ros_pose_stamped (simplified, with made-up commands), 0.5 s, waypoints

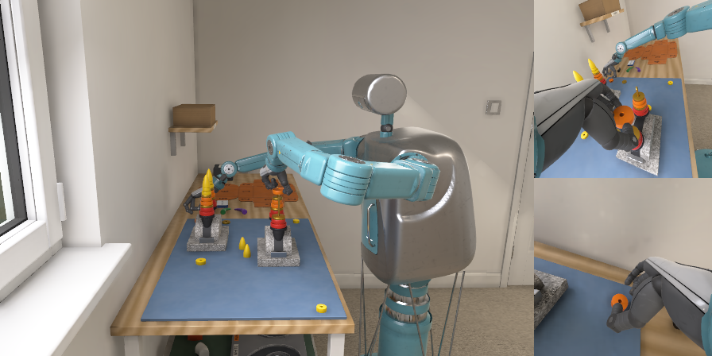R 742 -312 40, 6 42 -91, 99 -16 0, 27, tips 17 18 106, 17 76 108, 6 43 74. L 440 44 231, -33 -28 -90, -66 75 0, 22, tips 16 -21 106, 17 -71 108, 6 -45 64. Base. Camera 514 1286 573, -3 -97 -23, -100 2 1
right_pose: {position: {x: 0.7417, y: -0.3118, z: 0.0402}, orientation: {x: -0.743, y: -0.633, z: -0.164, w: 0.142}}
right_gripper: {position: 0.0271}
right_thumb: {thumb_x: 0.0165, thumb_y: 0.0178, thumb_z: 0.1063}
right_index: {index_x: 0.0165, index_y: 0.0765, index_z: 0.1080}
right_middle: {middle_x: 0.0062, middle_y: 0.0433, middle_z: 0.0742}
left_pose: {position: {x: 0.4403, y: 0.0435, z: 0.2312}, orientation: {x: 0.342, y: -0.914, z: 0.075, w: 0.206}}
left_gripper: {position: 0.0215}
left_thumb: {thumb_x: 0.0165, thumb_y: -0.0215, thumb_z: 0.1063}
left_index: {index_x: 0.0167, index_y: -0.0713, index_z: 0.1078}
left_middle: {middle_x: 0.0063, middle_y: -0.0447, middle_z: 0.0640}
base: {forward: 0.0000, left: 0.0000, turn_left: 0.000}

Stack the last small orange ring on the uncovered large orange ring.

right_pose: {position: {x: 0.7418, y: -0.3110, z: 0.0376}, orientation: {x: -0.743, y: -0.634, z: -0.164, w: 0.141}}
right_gripper: {position: 0.0276}
right_thumb: {thumb_x: 0.0164, thumb_y: 0.0176, thumb_z: 0.1062}
right_middle: {middle_x: 0.0063, middle_y: 0.0434, middle_z: 0.0735}
left_pose: {position: {x: 0.4413, y: 0.0446, z: 0.2295}, orientation: {x: 0.342, y: -0.914, z: 0.075, w: 0.206}}
left_gripper: {position: 0.0187}
left_thumb: {thumb_x: 0.0161, thumb_y: -0.0226, thumb_z: 0.1054}
left_index: {index_x: 0.0168, index_y: -0.0680, index_z: 0.1068}
left_middle: {middle_x: 0.0063, middle_y: -0.0441, middle_z: 0.0661}
